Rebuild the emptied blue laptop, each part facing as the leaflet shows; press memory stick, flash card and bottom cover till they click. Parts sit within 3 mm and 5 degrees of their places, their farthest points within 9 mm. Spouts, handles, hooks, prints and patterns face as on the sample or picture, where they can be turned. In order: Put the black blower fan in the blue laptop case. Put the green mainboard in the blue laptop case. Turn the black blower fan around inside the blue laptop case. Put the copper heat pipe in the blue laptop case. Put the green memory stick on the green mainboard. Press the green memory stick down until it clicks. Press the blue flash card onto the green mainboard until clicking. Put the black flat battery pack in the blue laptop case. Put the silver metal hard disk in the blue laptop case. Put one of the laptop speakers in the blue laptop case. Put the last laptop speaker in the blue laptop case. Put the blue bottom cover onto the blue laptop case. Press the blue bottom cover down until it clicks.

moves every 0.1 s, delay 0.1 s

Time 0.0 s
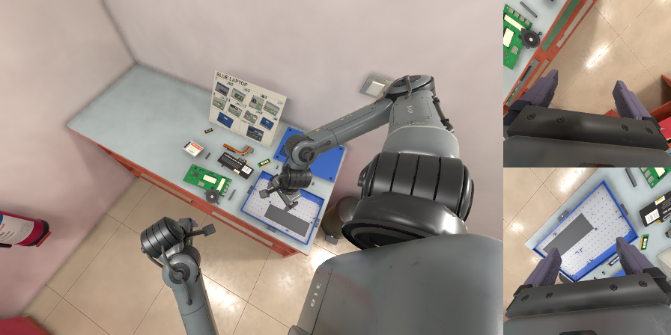C563 R523689308487599502445491583094e594594341 L452674266505600506509506401094e485649186 E438563

hold
R501502496
R503505489
R507510478
R511515467
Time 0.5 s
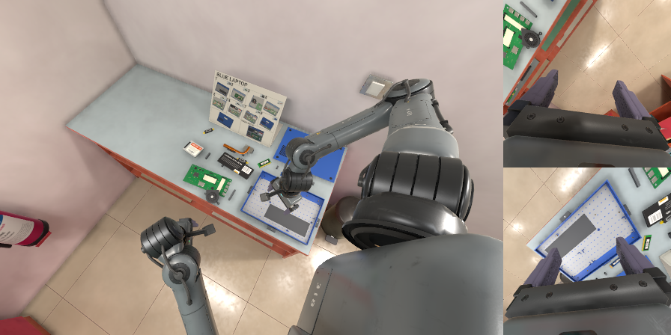C563 R524690305487599502445491583094e595596340 L452674266505600506509506401094e485649186 E438563

R513518459
R513520454
R513519455
R512516461
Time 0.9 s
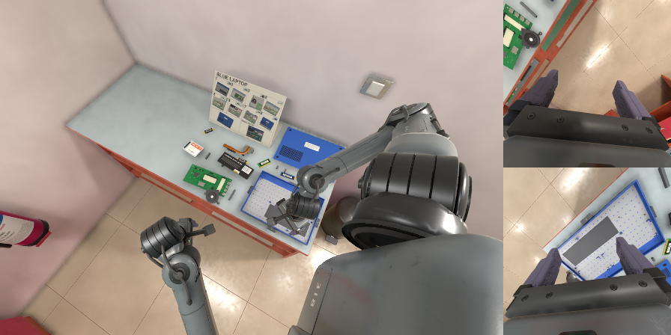C563 R530699284487599502445491583094e603608328 L452674266505600506509506401094e485649186 E438563

R510513471
R506509481
R503504490
hold
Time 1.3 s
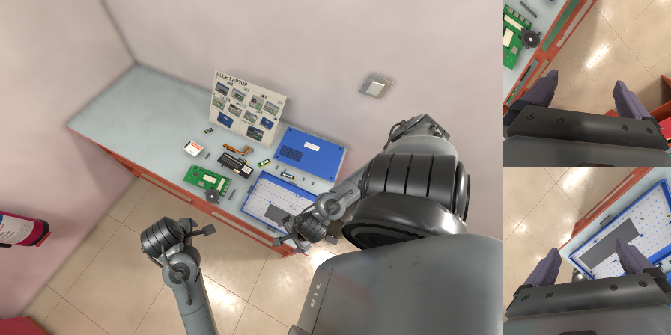C563 R534703275488599502445491583094e605610324 L452674266505600506509506401094e485649186 E438563

R500500500
hold
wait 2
L498503497500501501500
L493509492499504503500
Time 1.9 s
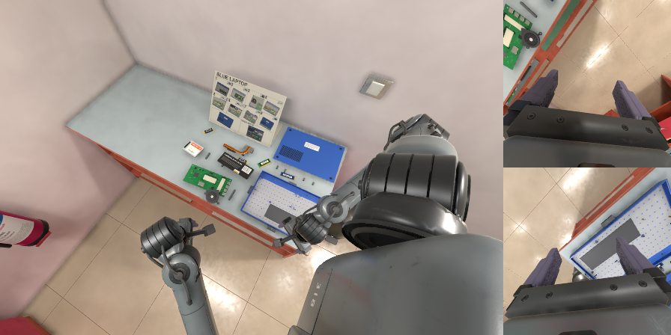C563 R534703275487599502445491583094e605610324 L452674266505600507509506401094e485649185 E438563

L488515485497507505500
L484520479496509506500
L481525473495512508500
L478529467494516509500
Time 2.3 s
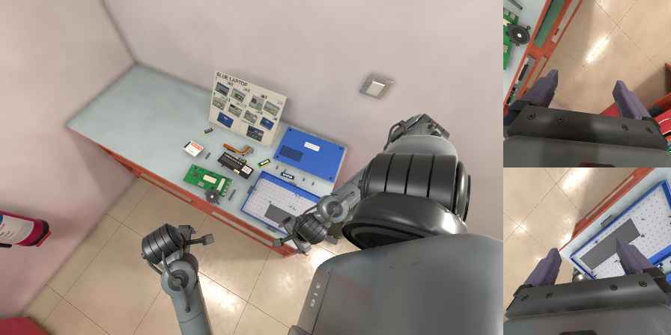C563 R534703275487599502445491583094e605610324 L446681259498600502497502400094e482651176 E438563

L475533460493519509500
L474534455492522509500
L474534450490525509500
L475534445488527509500
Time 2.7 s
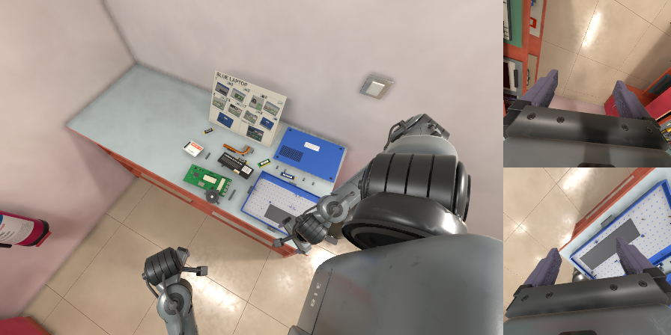C563 R534703275487599502445491583094e605610324 L437694243485599494471490405094e480651163 E438563

L476533440487529507500
L479530437487531504500
L482527436486532502500
L485524434485532501500
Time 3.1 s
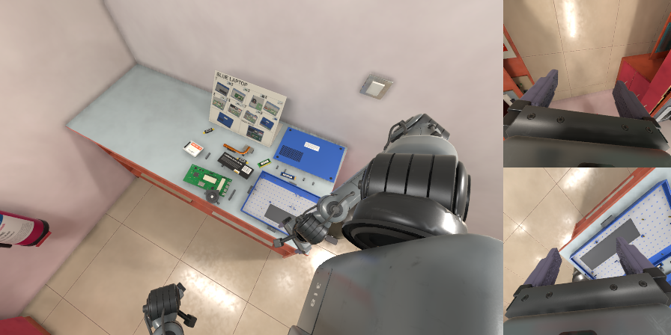C563 R534703275487599502445491583094e605610324 L427709217470594486435469430094e475648141 E438563

L488521433484532499500e488475452
L492517433484531496500e489473457
L495514434485529494500e490472460
L498510436485527492500e492472464
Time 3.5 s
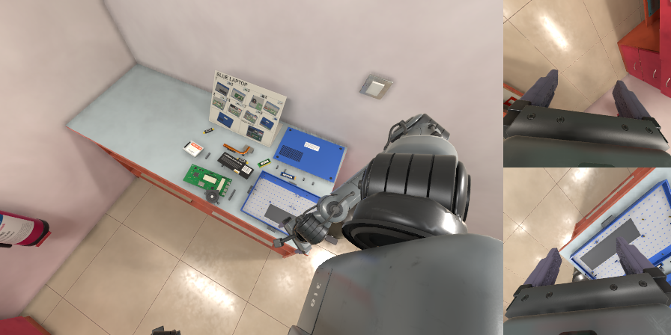C563 R534704275487599502445491583094e605610324 L421719184463591480410460484094e470634115 E438563

L500506439486525491500
L502503445487523491500
L503501450488520492500
L503499457490516492500
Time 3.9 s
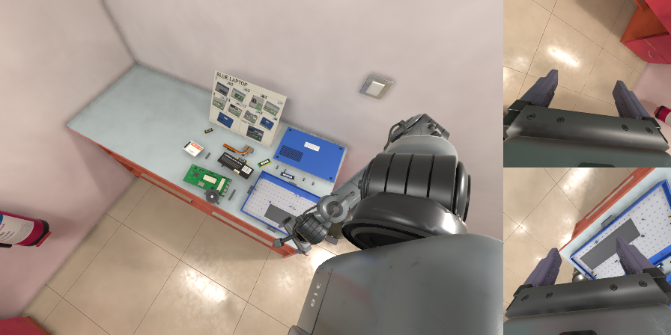C563 R534703275487599502445491583094e605610324 L422721158466591474407473526094e466621103 E438563

L503497464492513493500
L502497473494510495500
L502498481495506496500
L501499491
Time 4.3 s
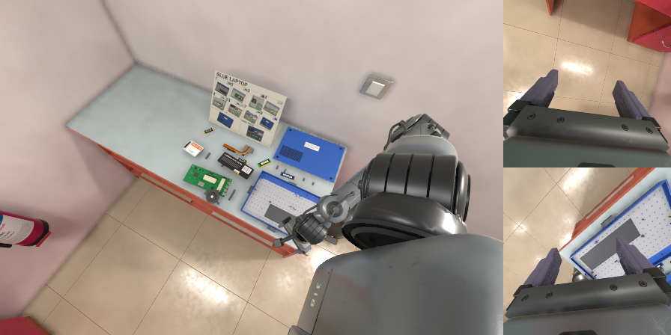C563 R534703275487599502445491583094e605610324 L423720144470590470412486546094e464614098 E438563

L500500498499501499500
hold
hold
B500498498
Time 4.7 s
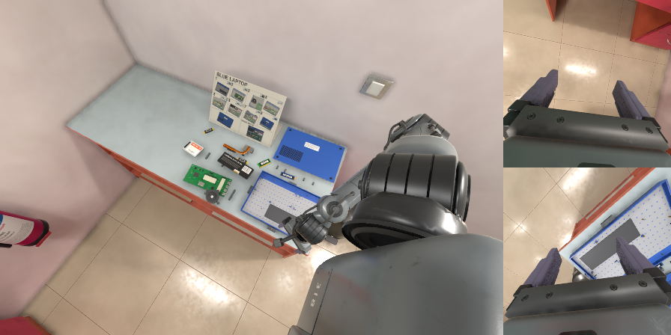C563 R534703275487599502445491583094e605610324 L423720142471590469413488547094e464614098 E438563

B498489487
B494475469
B490462453
B488453443
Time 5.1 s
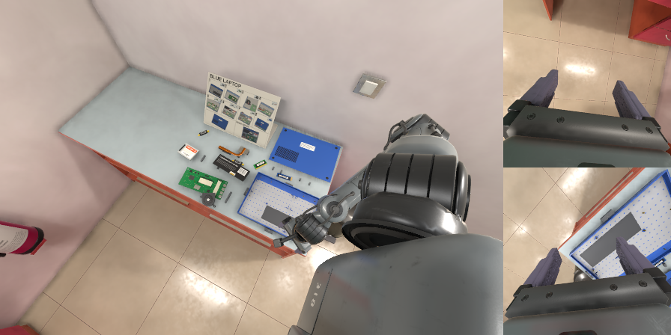C563 R533704274487599502445491583094e605610324 L423719142470590469413488547094e464614099 E438563

B487452441
B488456446
B491466459
B495480476
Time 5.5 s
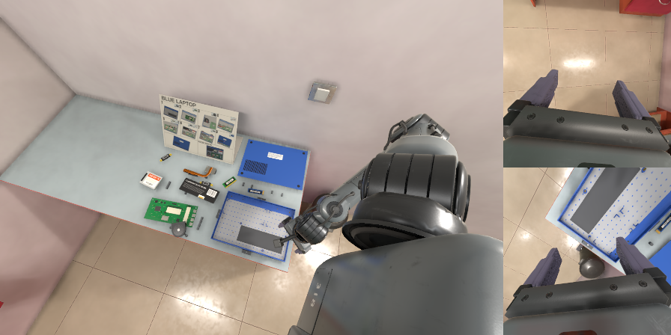C563 R534703275487599502445491583094e607610324 L423720143471590469413488547094e464614100 E438563

B499491488
B501487484
B501472467
L502502506501500500500 B501457451
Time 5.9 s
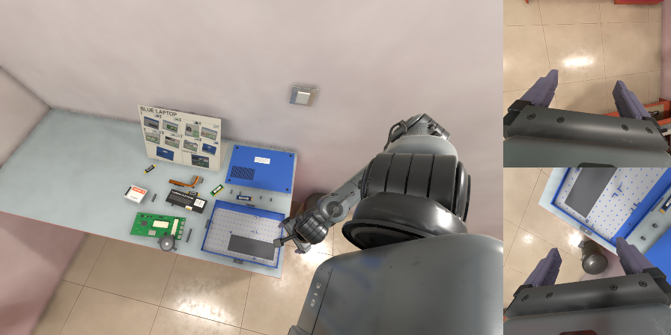C563 R533704274487599502445491583094e605610325 L423719141470590468413488547094e464614099 E438563

L503502506 B500449442
B500449442
B500456449
B500469464
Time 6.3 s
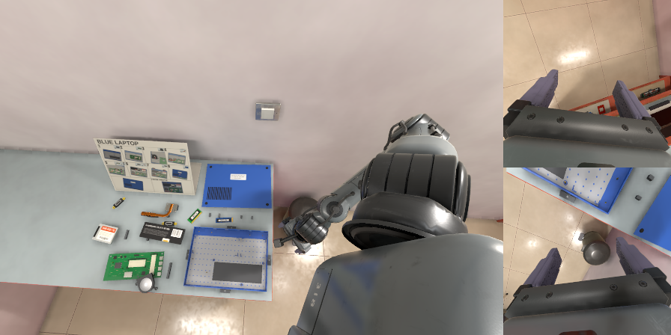C563 R534703275487599502445491583094e605610324 L423720142470590469413487547094e464614098 E438563

B500485483
B502491489
B506483479
B509467462
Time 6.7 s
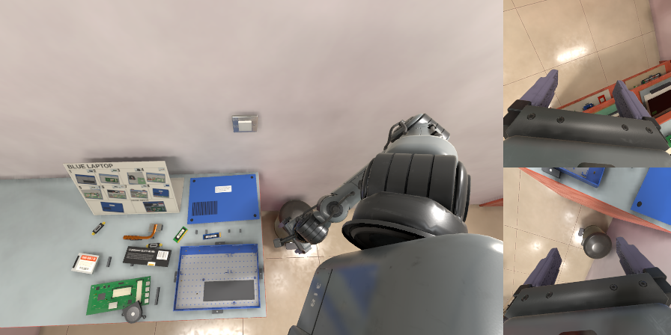C563 R534704274487599502445491583094e607610325 L423719141470590468413488547094e463613101 E438563

B512455449
B513449442
B512450443
B510458452
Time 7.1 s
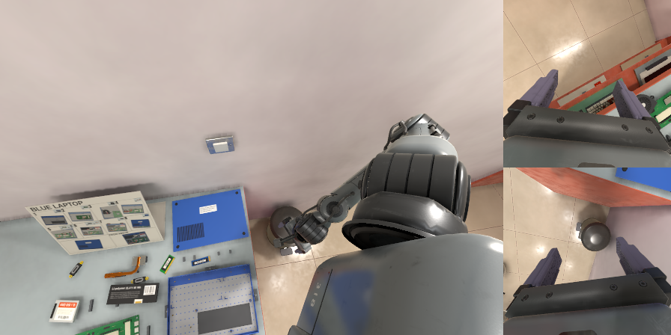C563 R534703275487599502445491583094e605610324 L423720142470590469413487547094e464614098 E438563

B508470466
L500499496 B504486484
B504492489
B510486478
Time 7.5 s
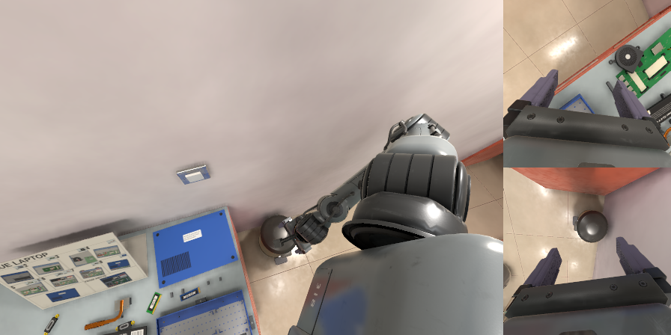C563 R534703275487599503445491583094e605610324 L423720143470590469413488547094e464614098 E438563

B517472460
R499499507 B523461447
B526456441
B525458442
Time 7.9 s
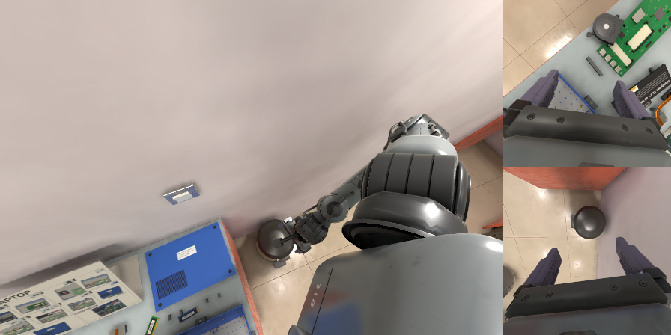C563 R534703275487599502445491583094e605610324 L423720142470590469413487547094e464613098 E438563

B521464450
B515475465
B506489484
hold
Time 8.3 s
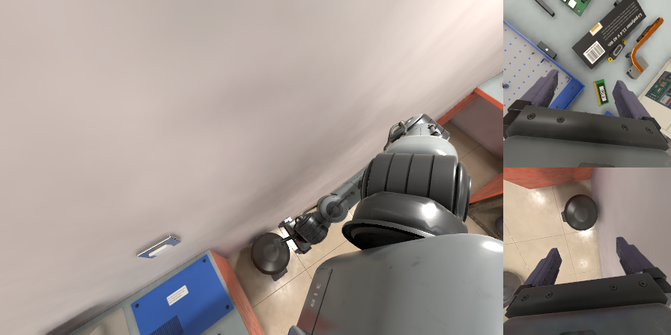C563 R534703275487599503445491583094e605610324 L423720143470590469413488547094e464614098 E438563

hold
hold
hold
hold
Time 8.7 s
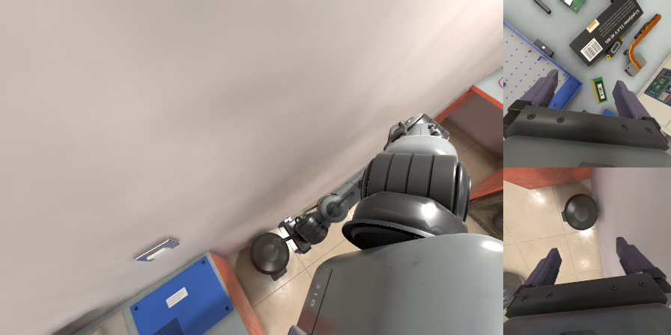C563 R534703275487599502445491583094e605610324 L423720142470590469413488547094e464613098 E438563

hold
hold
hold
E508500
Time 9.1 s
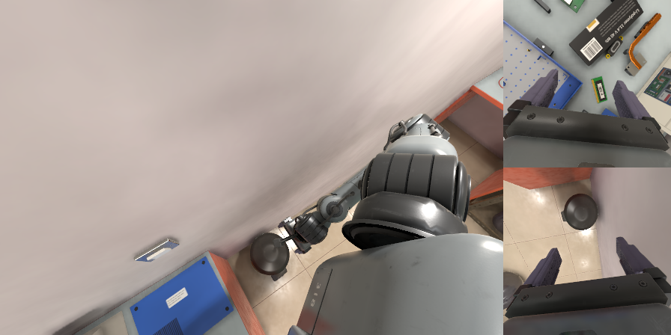C563 R534703275487599502445491583094e605610324 L423720142470590469413488547094e464613098 E438563

E525500
E549500
E576500
E601499
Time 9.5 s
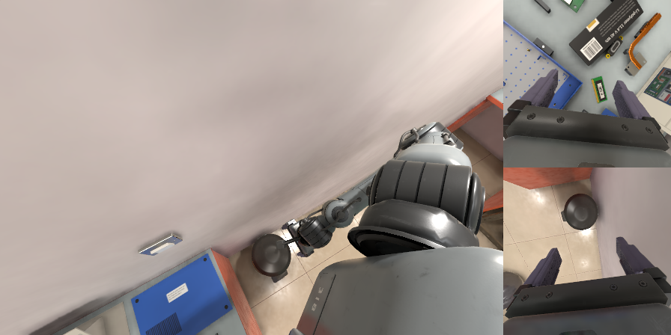C563 R538703271488599504453491588094e613610314 L416720149468590472417488555094e452613102 E443563

E624499
E643499
E658500
E669500
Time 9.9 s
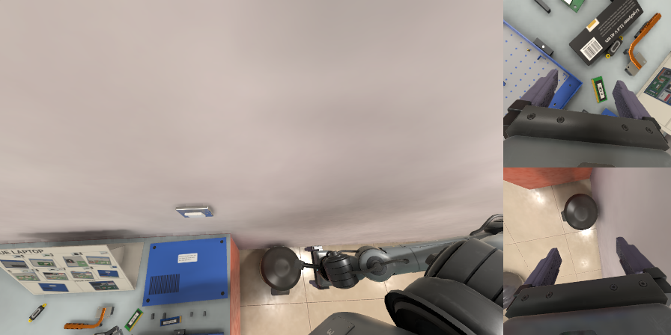C563 R552704248491599509501491600094e639610249 L387720199458590491454488588094e396614140 E471563

E674499
E675499
E670499
E661500
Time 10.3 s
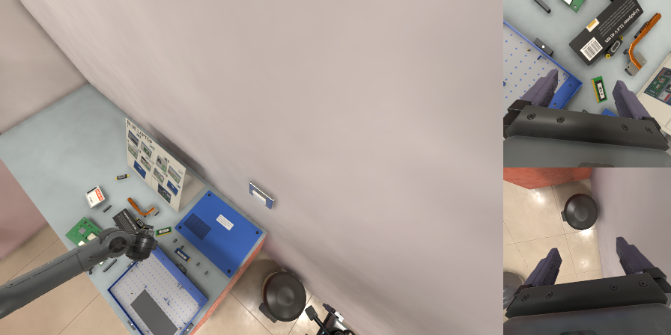C563 R550704206499599513569491572094e614611148 L395720284463590522526488596094e362614234 E515563

E647500
E629500
E607499
E581499
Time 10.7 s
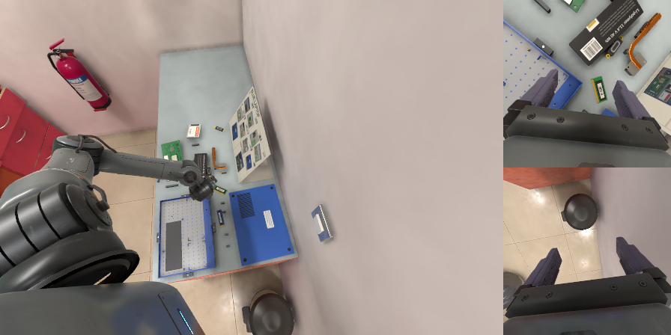C563 R523704180508599510599491514094e538611094 L451720336485590540580488559094e393614318 E553563

E554500
hold
hold
hold
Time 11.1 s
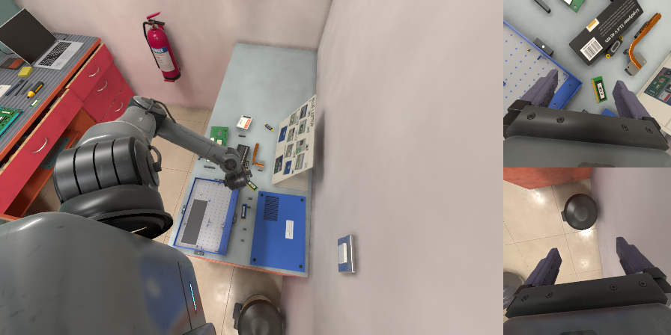C563 R507704175510599508598491484094e496611089 L484720346497590543594488533094e424614345 E570563

hold
hold
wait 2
L498490502
L495482505500500500480
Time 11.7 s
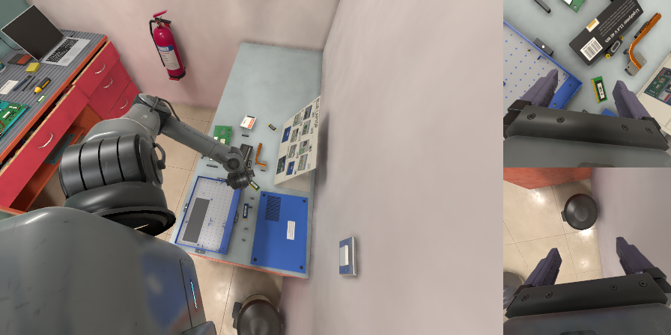C563 R507704175510599508598491484094e495611089 L485720346497590543594488532094e425614346 E570563

L483486518
L471496529499501499500
L464503537
L462507539499501498500
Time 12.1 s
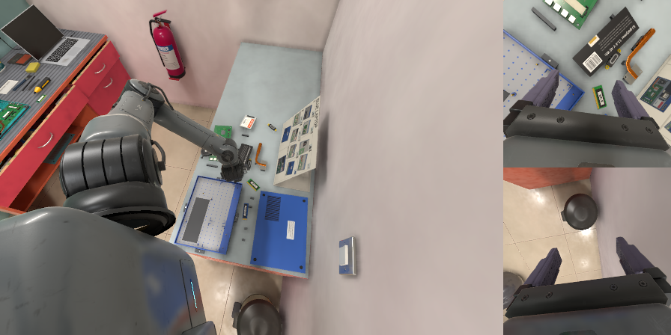C563 R507704175510599508598491484094e495611089 L476715355498591542594487531077e421598352 E570563

L462509538499501498500
L462508539499501498500
L462509539499501498500
L462509539499501499500
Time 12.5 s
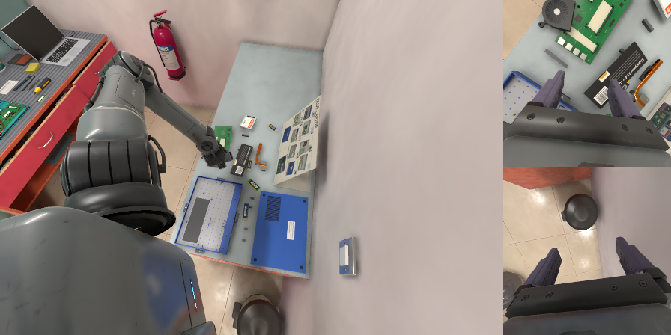C563 R507704175510599508598491484094e495611089 L461718370501591541594485531074e420588355 E570563

L462509538499501499500
L462510538499501498500
L465513535499501498500
L469516529499501499500
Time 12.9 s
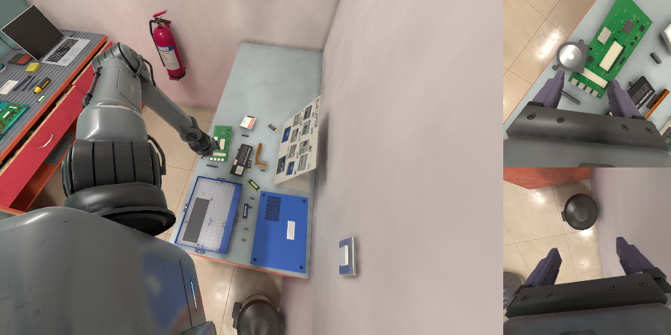C563 R507704175510599508598491484094e495611089 L444723387504592540594483529074e419585356 E570563

L481519518
L492519507
L499512501
hold
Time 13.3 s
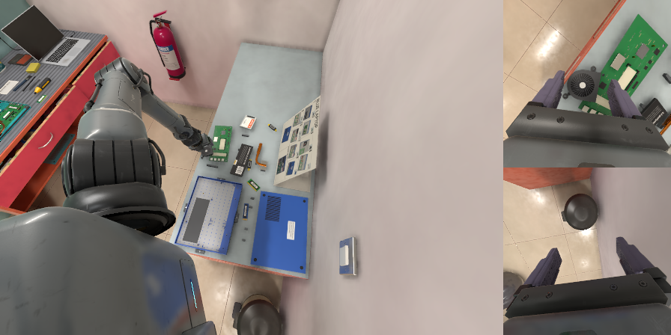C563 R507704174510599508598491484094e495611089 L435731395505592538594483529074e416594352 E570563

hold
hold
L502507499500501500500
L503514499
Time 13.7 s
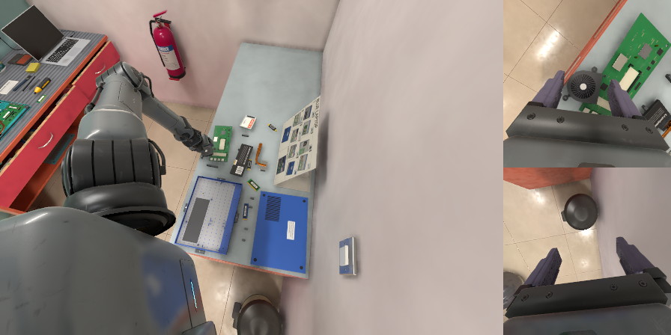C563 R507704175510599508598491484094e495611089 L435731396505592539594483529074e416594352 E570563

L502515498500501500500
L500511499
L500506501
hold
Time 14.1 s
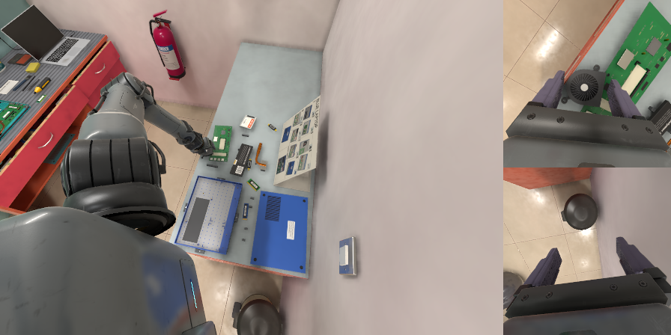C563 R507704174510599508598491484094e495611089 L436737395506592539595483527074e416601349 E570563

hold
L500500500500500500479
hold
hold
hold
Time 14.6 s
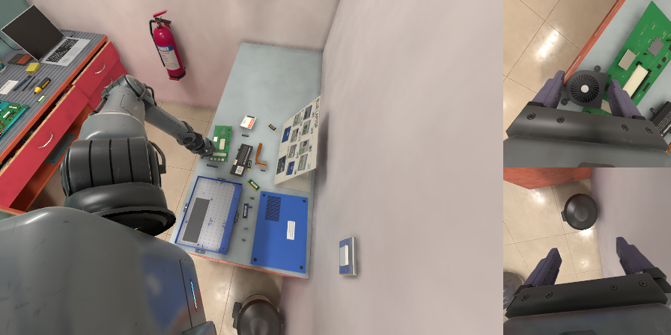C563 R507704175510599508598491484094e495611089 L436738395506592539595483527070e416601349 E570563

hold
hold
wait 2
L500491500
L501482498
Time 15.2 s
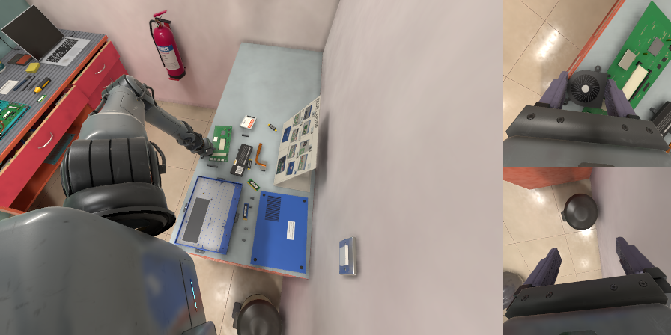C563 R507704174510599508598491484094e495611089 L436737395506592539595483527062e416601349 E570563

L504473491500500501500
L509470480500499502500
L515479467500499503500
L519492458500499503500
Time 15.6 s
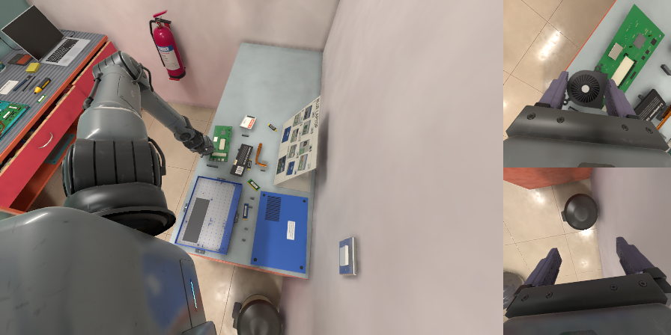C563 R507704175510599508598491484094e495611088 L439726389503592539595485528062e417589354 E570563

L520499453501499504500
L521500453501499504500
L521500454500499504500
L520500454500498504500
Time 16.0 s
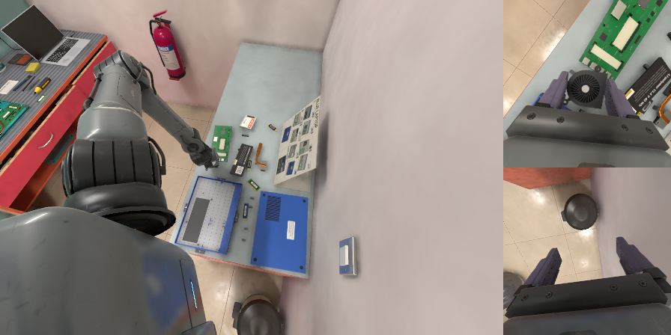C563 R507704175510599508598491484094e495611089 L448724369498592540595490529062e418589354 E570563

L521501453500498504500
L521501453500499504500
L521500454500499504500
L520501455500499503500
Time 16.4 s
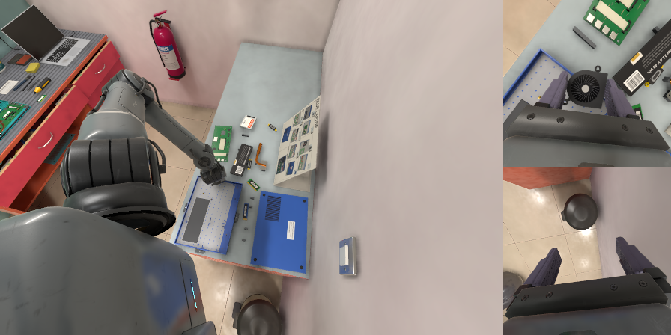C563 R507704175510599508598491484094e495611089 L457725348491591540595496531062e417599351 E570563

L518508459500499503500
L515515465500499503500
L509518479
L503518493
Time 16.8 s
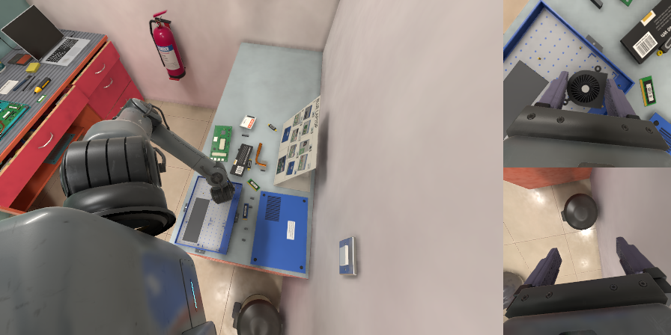C563 R507704174510599508598491484094e495611089 L465730331486591540594500533062e419617341 E570563

L500513501
L500509500500500500500
L500508499
L500507500500500500510
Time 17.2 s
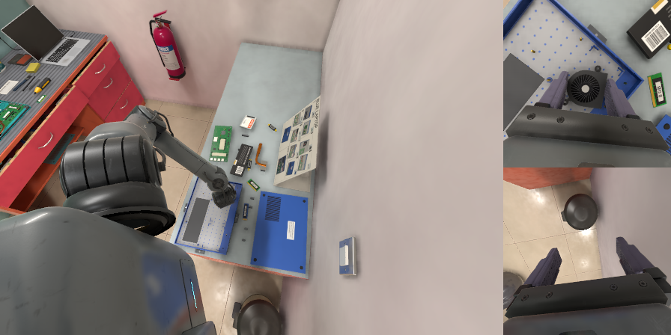C563 R507704175510599508598491484094e495611089 L465734331486591540594500533062e420619340 E570563

L499504501500500500507
hold
hold
hold
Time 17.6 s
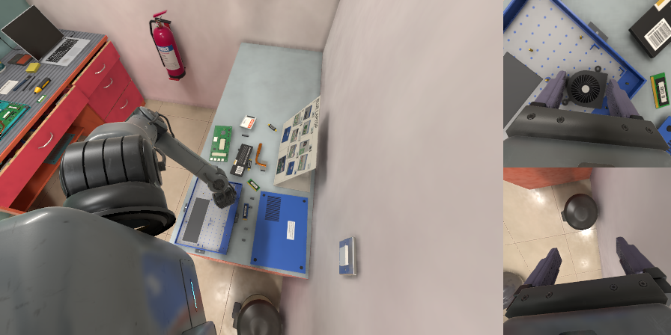C563 R507704175510599508598491484094e495611089 L464736331486591540594500533072e421620339 E570563

hold
hold
hold
L500490501
L499480504500501500461
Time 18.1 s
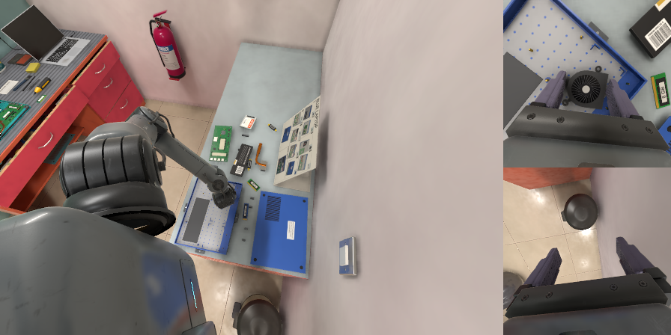C563 R507704174510599508598491484094e495611089 L464735331486591540594500533069e421620339 E570563

L496474517501503500500
L493473532501504500500
L491482545501506501500
L490494552502507501500
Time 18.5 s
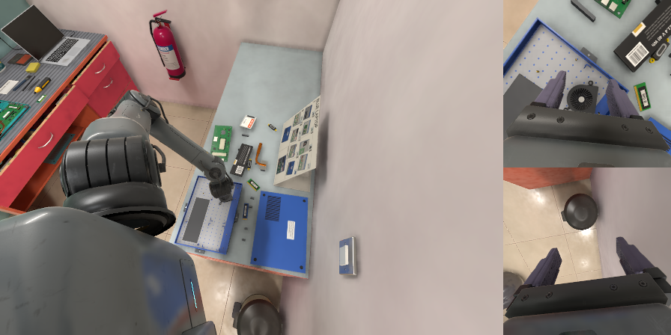C563 R507704175510599508598491484094e495611089 L462724341488590542596499528065e418610345 E570563

L489500554502508500500
L489500555502508500500
L489499555502508500500
L489499554501508500500
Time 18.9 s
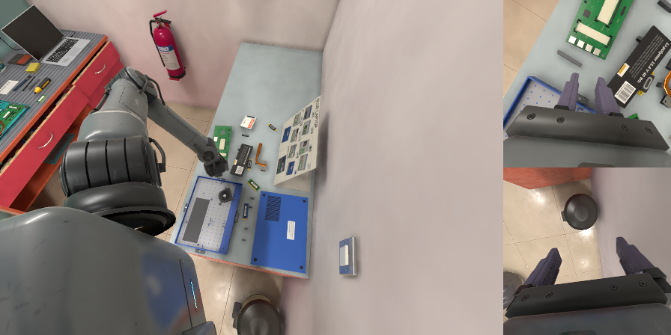C563 R507704175510599508598491484094e495611089 L457724365493589545599500517030e419598352 E570563

L488499554501508500500
L488499554502508500500
L489500554502508500500
L489500554502508500500
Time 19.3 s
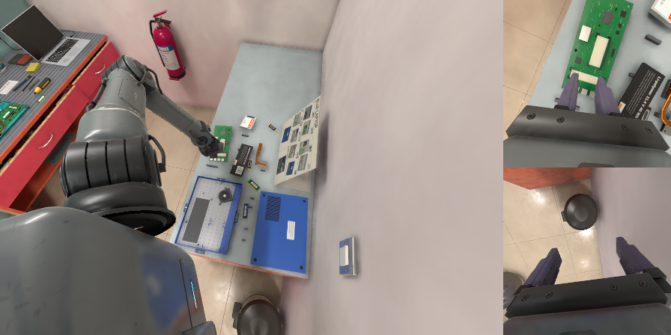C563 R507704175510599508598491484094e495611089 L452724392499588548600500503030e420592354 E570563

L489502552502508500500
L491506545502507500500
L494512528501504500500
L497516511
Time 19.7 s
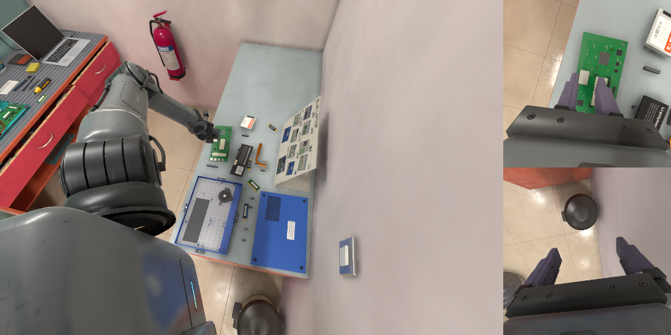C563 R507704175510599508598491484094e495611088 L447727411504587550600500493030e421598352 E570563

L500512502
hold
hold
hold
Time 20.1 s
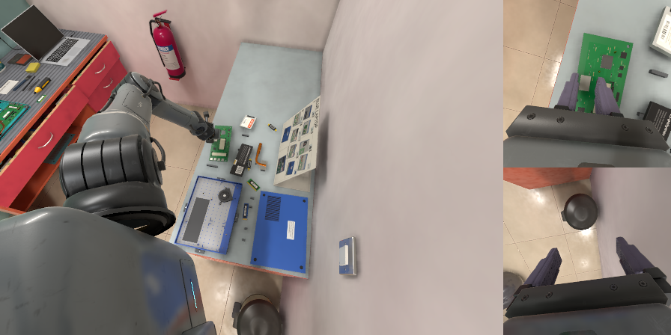C563 R507704175510599508598491484094e495611089 L448730412504587550600500493030e421601351 E570563

L499507499
L499514499
L499515498
L500512499
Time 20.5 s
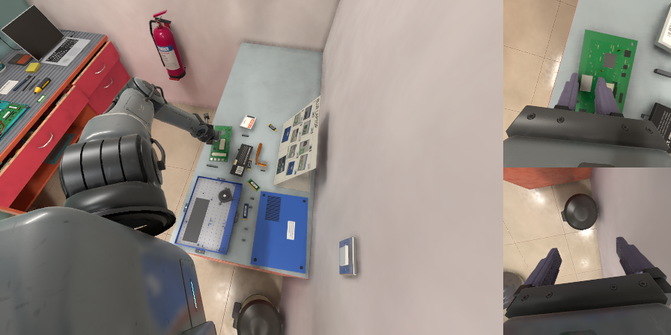C563 R507704174510599508598491484094e495611089 L447733411504587550600500493030e422604350 E570563

hold
L500502500
hold
L500500500500500500470
hold
